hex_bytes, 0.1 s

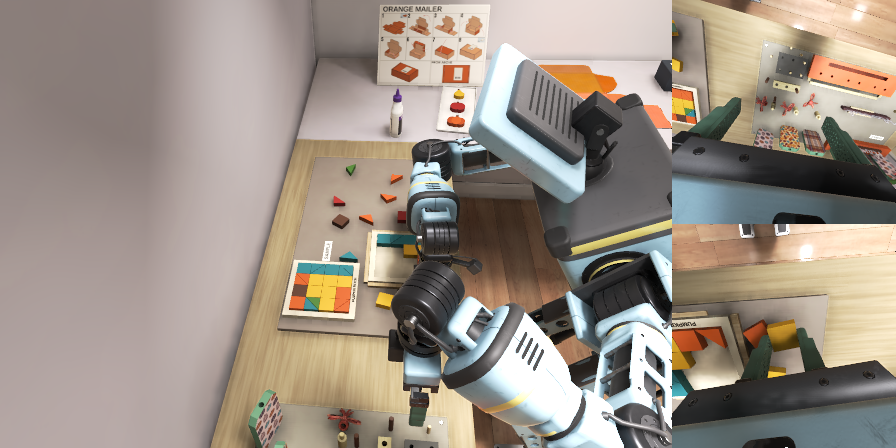R 181 961 704, 0 100 -1, 5 -1 -100, 35. L 91 707 368, 0 100 0, -11 0 -99, 110. Base. Camera 1831, -3 70 71, 100 4 0

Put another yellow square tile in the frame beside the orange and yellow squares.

7CF6E97E17F87ED846C11800800800800800800000800800800
